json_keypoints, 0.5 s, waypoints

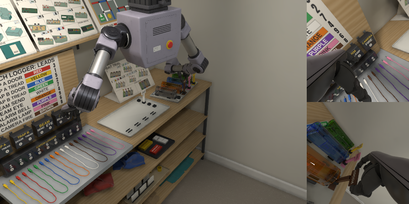R 253 -583 129, -31 -11 -94, 18 -98 5, 29, tips 15 16 124, 23 74 125, 5 45 63, -12 43 56, -28 40 51. L 246 377 204, 0 0 -100, -100 0 0, 96, tips 15 12 123, 26 -105 124, 5 -106 125, -16 -106 122, -40 -102 103. Base. Camera -1062 965 1060, 64 -59 -49, -69 -73 -2
{"right": {"points": [290.4, -570.0, 242.0, 248.7, -559.4, 127.3, 257.6, -607.2, 130.0], "thumb": [14.7, 15.7, 124.2], "index": [22.9, 74.2, 125.4], "middle": [5.0, 44.6, 62.8], "ring": [-11.8, 43.1, 56.0], "little": [-27.7, 39.9, 50.8]}, "left": {"points": [245.8, 376.6, 324.3, 187.9, 376.7, 204.3, 303.9, 376.7, 204.4], "thumb": [15.0, 12.0, 123.1], "index": [25.9, -105.4, 124.4], "middle": [5.0, -106.2, 125.3], "ring": [-16.1, -106.3, 121.7], "little": [-39.7, -102.0, 103.2]}, "base": [0.0, 0.0, 0.000]}

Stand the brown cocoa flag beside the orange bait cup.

{"right": {"points": [289.4, -569.4, 234.1, 248.9, -565.2, 119.9, 255.4, -600.0, 121.8], "thumb": [14.7, 14.7, 124.2], "index": [22.9, 75.3, 125.4], "middle": [5.0, 44.7, 62.8], "ring": [-11.7, 43.1, 56.0], "little": [-27.3, 39.2, 51.4]}, "left": {"points": [245.6, 376.8, 324.1, 187.6, 376.8, 204.1, 303.6, 376.8, 204.1]}, "base": [-0.1, 0.0, 0.000]}
